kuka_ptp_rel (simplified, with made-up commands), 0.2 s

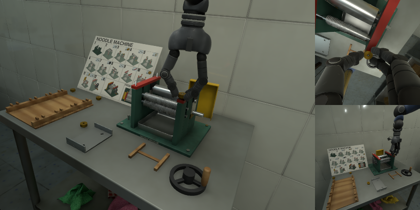R joints 91 74 -112 109 -69 -7 -138, 595 -557 998, 0 0 -100, -15 -99 0, 15, tips 0 -21 177, 15 18 178, -15 16 179. Torso joints 922. Camera 60 -482 1193, 91 -1 -42, 3 -100 8

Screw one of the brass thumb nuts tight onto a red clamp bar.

PTP_REL {A1 -0.26, A2 0.06, A3 0.35, A4 -0.06, A5 -0.09, A6 0.04, A7 20.68}
GRIP(0.2)
SET_thumb({thumb_x 0.0, thumb_y 5.2, thumb_z -1.7})
SET_index({index_x 0.0, index_y -4.0, index_z -1.5})
SET_middle({middle_x 0.0, middle_y -3.8, middle_z -1.4})
